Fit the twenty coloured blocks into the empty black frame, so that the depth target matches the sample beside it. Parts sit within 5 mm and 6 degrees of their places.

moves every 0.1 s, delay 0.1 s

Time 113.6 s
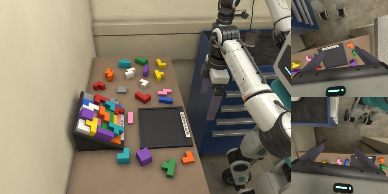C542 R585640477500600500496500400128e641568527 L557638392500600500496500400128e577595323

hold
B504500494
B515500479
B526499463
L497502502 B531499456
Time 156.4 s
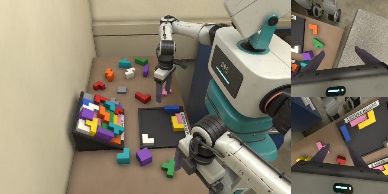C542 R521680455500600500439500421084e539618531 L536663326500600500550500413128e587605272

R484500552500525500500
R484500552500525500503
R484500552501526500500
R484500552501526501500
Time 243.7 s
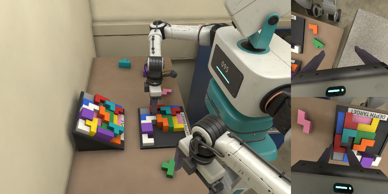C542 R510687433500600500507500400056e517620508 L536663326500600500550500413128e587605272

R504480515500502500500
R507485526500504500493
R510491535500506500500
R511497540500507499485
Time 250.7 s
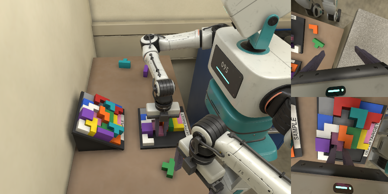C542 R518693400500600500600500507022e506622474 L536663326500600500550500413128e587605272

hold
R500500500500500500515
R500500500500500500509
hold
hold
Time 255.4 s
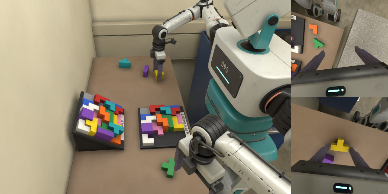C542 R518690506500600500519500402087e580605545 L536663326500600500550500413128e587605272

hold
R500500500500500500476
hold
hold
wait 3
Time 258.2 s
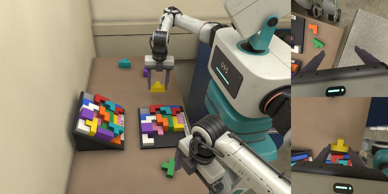C542 R515672451500600501599500511070e527612522 L536663326500600500550500413128e587605272

R498501457499467500500
R497500457499467500500
R497500457499467500500
R498500457499467501500
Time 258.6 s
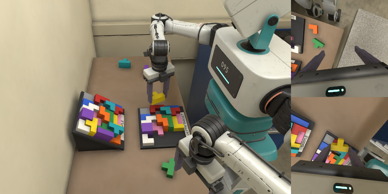C542 R514672432501600501581499559070e514614503 L536663326500600500550500413128e587605272

R498500457499467501500e481496457
R498499457499467500500 Le500501500
R498499457499467500500
R498500457499467500500
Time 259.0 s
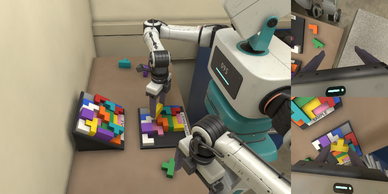C542 R513672410500600501535499594070e506612484 L536663326500600500550500413128e587605272

R498501461499470500500
R498500467499475501500
R499500477499482501500
R499500487499489500500
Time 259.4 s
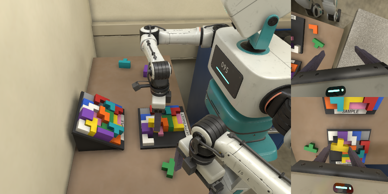C542 R513673396500600501499499600070e504612469 L536663326500600500550500413128e587605272

R499501494
hold
R500501500
hold
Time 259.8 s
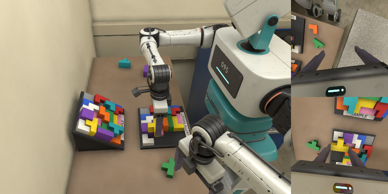C542 R513673394500600500493500600070e504612468 L536663326500600500550500413128e587605272

hold
hold
R500507500500499500500
R500514500
R500514500
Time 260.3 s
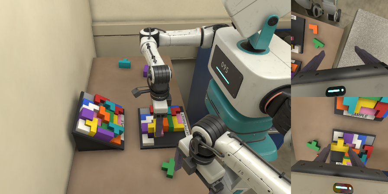C542 R513675394500600500492500600070e505614468 L536663326500600500550500413128e587605272

R499510500
R500511500
R500513500
R500513500
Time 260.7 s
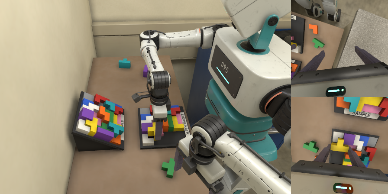C542 R513681394500600500492500600070e505617469 L536663326500600500550500413128e587605272

R500513500
R500513500
R500512500
R500509500
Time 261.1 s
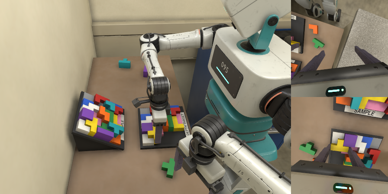C542 R513687394500600500492500600070e505620469 L536663326500600500550500413128e587605272

R500505500
R500502500
hold
hold
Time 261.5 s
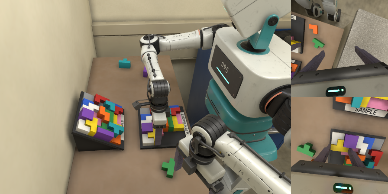C542 R513689394500600500492500600070e505621469 L536663326500600500550500413128e587605272

R500501500500500500514
R500501500500500500509
hold
hold
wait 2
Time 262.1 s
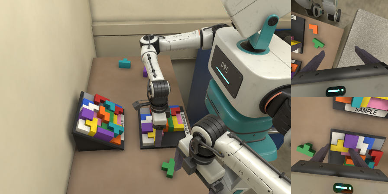C542 R513689394500600500492500600080e505621469 L536663326500600500550500413128e587605272

hold
hold
R501494500500501500500
R502484499500502500500
R505479496500507500500
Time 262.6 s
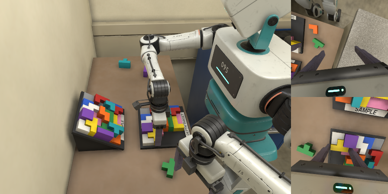C542 R513687394500600500494500600079e505619469 L536663326500600500550500413128e587605272

R512482493500515500500
R518488489500522500491
R522495487500528500500
R524499486500531500479
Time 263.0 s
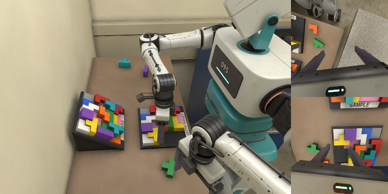C542 R520680389500600500526500597079e505618463 L536663326500600500550500413128e587605272

R525500485500531500500
R525500485500531500482e503501477
R524500485500532499500e504501477
R524500485500532499492
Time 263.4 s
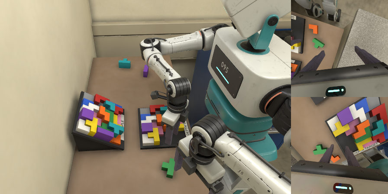C542 R530680383499600500563500577047e506619453 L536663326500600500550500413128e587605272

R525501486500532500500
R524501487500530500500
R521501488500526500500
R515501490500521500500
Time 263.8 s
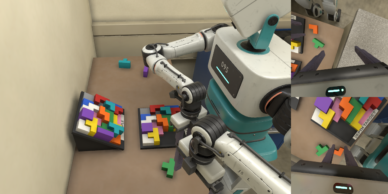C542 R541680377500600500592500540039e509621444 L536663326500600500550500413128e587605272

R510503494500514499500
R506503497500507499500
hold
hold
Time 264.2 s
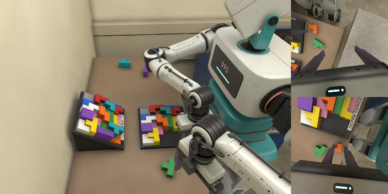C542 R545681375500600500597500523039e510622441 L536663326500600500550500413128e587605272

hold
R500508500
R501517500
R500521500
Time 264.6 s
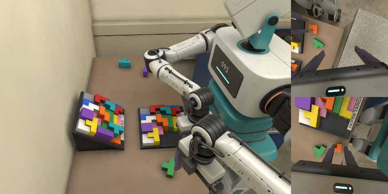C542 R545686375500600500597500523039e510624441 L536663326500600500550500413128e587605272

R500521500
R500517500
R500511500
R500505499
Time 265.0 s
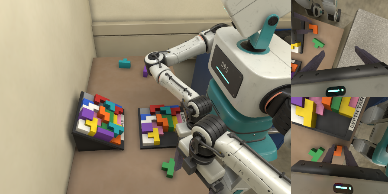C542 R545692375500600500597500523039e511628442 L536663326500600500550500413128e587605272

R500502500
hold
R500500500500500500476
hold
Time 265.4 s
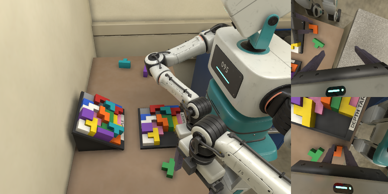C542 R545693375500600500597500523039e511628442 L536663326500600500550500413128e587605272

hold
hold
hold
hold
hold
R500500500500500500490
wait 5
R500489503
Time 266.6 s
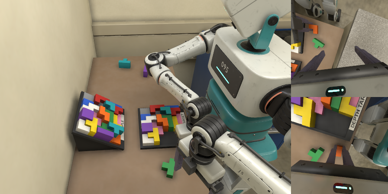C542 R545693375500600500597500523022e511628442 L536663326500600500550500413128e587605272

R499480507500501500500
R497481519500504500500
R496487533500507500500
R495493539500509500500
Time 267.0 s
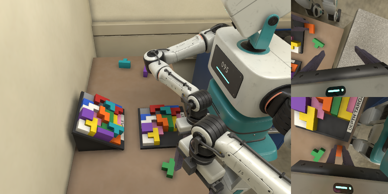C542 R544685383500600499599500517022e508625450 L536663326500600500550500413128e587605272

R495499539501508500500e493498536
R496502529501506500500
R498503518501504500500
R499504508
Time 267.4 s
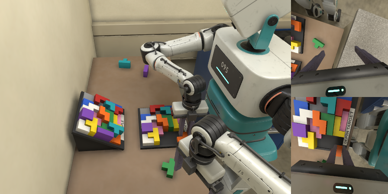C542 R542685396500600499600501508022e506625462 L536663326500600500550500413128e587605272

R500504502
hold
hold
hold
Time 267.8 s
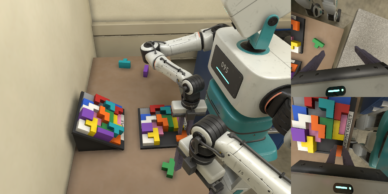C542 R542686397500600500600500507022e506626462 L536663326500600500550500413128e587605272

R500504500
R500509500
R500510500
R500509500
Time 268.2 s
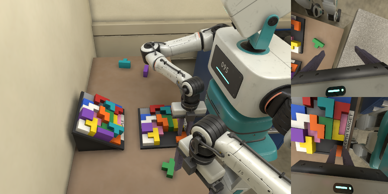C542 R542689397500600500600500507022e507627463 L536663326500600500550500413128e587605272

R500506500
R500503500
R500502500
hold
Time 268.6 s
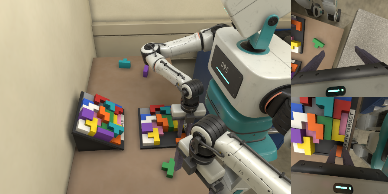C542 R542691397500600500600500507022e507628463 L536663326500600500550500413128e587605272

hold
R500500500500500500514
R500500500500500500509
hold
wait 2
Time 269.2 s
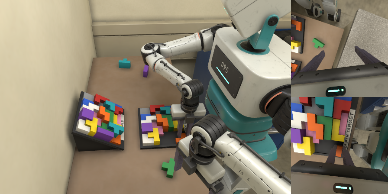C542 R542691397500600500600500507031e507628463 L536663326500600500550500413128e587605272

hold
R500498500 L500500501500501500500
R500488500 L501500503500505500500
R500477501 L503500507501510499494
R498466505500502500500 L506500513501519497500
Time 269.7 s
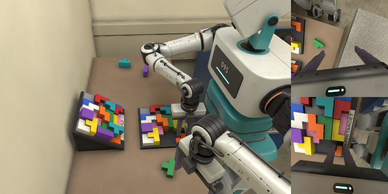C542 R542688397500600500600500507031e506626463 L536663327500600500545500411128e586605273

R495459511500505500500e495471508 L508500518501527496468
R492458521501509500500e494460521 L508500521501531496500
R490460530501512500500e497458532 L507500521501532495466
R489471533500513499500e501474539 L505499520500532495500
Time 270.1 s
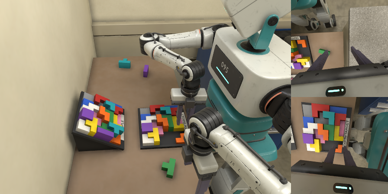C542 R539670404499600500600501497031e504610472 L539663335506600500505500400086e577605275

R488483534500514499500e506488542 L504499520499532496470
R488493535501515500500 L502500520499532496500
R488499535501514500500 L500501518498532495489
R488500534500514500500 L498500518497532496500e467495520
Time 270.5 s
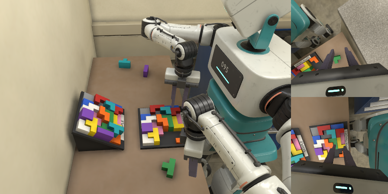C542 R534663419499600500597501476031e508607491 L541663344512599494456500410038e563604282

R488500534500514500500 L497500518497533496500e470488521
R488500535501514500500 L494499518497533497500e472482524
R488500535501514499500 L492499517497532497500e475478525
R488500534501514500500 L491500516496532498500e476482527
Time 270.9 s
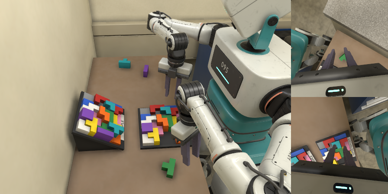C542 R529663434500600500589500455031e517608510 L539663352512598483418500443038e550597293

R488501534501514500500 L489500516496532499500e479482528
R488501534500514500500 L487504516496532499500e481486528
R488500534500514500500 L485509516496532499500
R488500534501514500500 L485520515496529500500
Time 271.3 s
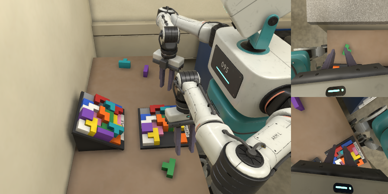C542 R523663450500600499577499437031e531609526 L533664359503596472400500490038e540592305

R487500534501514500500 L486530513497525501500
R487500534500514500500 L489527509498518501500
R488499534500514501500 L494517505499510501500
R488500534501514501500 L497508502500505501500
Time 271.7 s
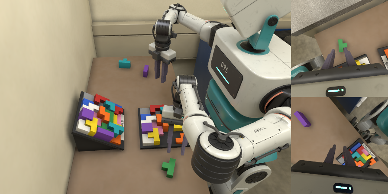C542 R517663467500600499559499420031e546609536 L528675364492594468403500524038e535598312

R488500534501514500500
R488500534501515500500
R487500534500515500500
R487500534500514500500
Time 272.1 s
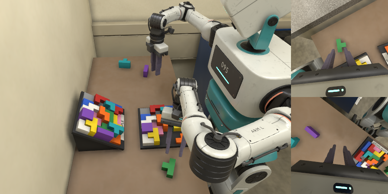C542 R512663480500600500542500409031e557608541 L527676365491594468403500526038e535598312

R488500534501513500500
R490500531501512500500
R491500526501511501500
R493500518501508501500
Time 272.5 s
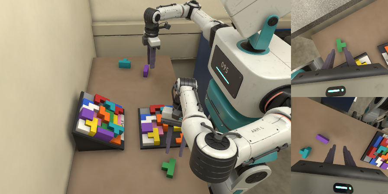C542 R507663495500600500524499403031e564608543 L527676365491595469403499526038e535598312

R496500511500505500500
hold
R500500501
hold
